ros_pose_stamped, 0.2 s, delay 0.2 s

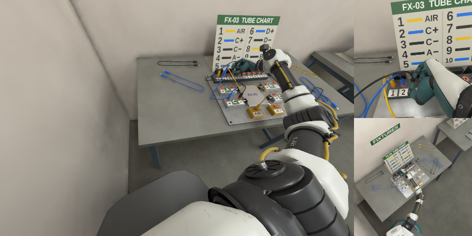R 535 -634 75, 39 54 -75, 82 -58 1, 3, tips 17 34 106, 19 58 107, 7 45 62, -10 44 55, -22 42 50. Base. Head -27 48. Camera 141 -42 487, 46 -30 -84, -45 -89 7
pose: {position: {x: 0.5352, y: -0.6341, z: 0.0751}, orientation: {x: -0.830, y: -0.432, z: -0.315, w: 0.159}}
gripper: {position: 0.0026}
thumb: {thumb_x: 0.0172, thumb_y: 0.0340, thumb_z: 0.1062}
index: {index_x: 0.0188, index_y: 0.0577, index_z: 0.1072}
middle: {middle_x: 0.0067, middle_y: 0.0454, middle_z: 0.0623}
ring: {ring_x: -0.0100, ring_y: 0.0435, ring_z: 0.0554}
little: {little_x: -0.0220, little_y: 0.0421, little_z: 0.0503}
base: {forward: 0.0000, left: 0.0000, turn_left: 0.000}
head: {pan: -0.469, tilt: 0.838}

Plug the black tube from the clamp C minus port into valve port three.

pose: {position: {x: 0.5445, y: -0.6370, z: 0.0703}, orientation: {x: -0.828, y: -0.431, z: -0.322, w: 0.158}}
gripper: {position: 0.0000}
thumb: {thumb_x: 0.0182, thumb_y: 0.0400, thumb_z: 0.1032}
index: {index_x: 0.0188, index_y: 0.0527, index_z: 0.1052}
middle: {middle_x: 0.0068, middle_y: 0.0455, middle_z: 0.0622}
ring: {ring_x: -0.0101, ring_y: 0.0438, ring_z: 0.0551}
little: {little_x: -0.0217, little_y: 0.0421, little_z: 0.0503}
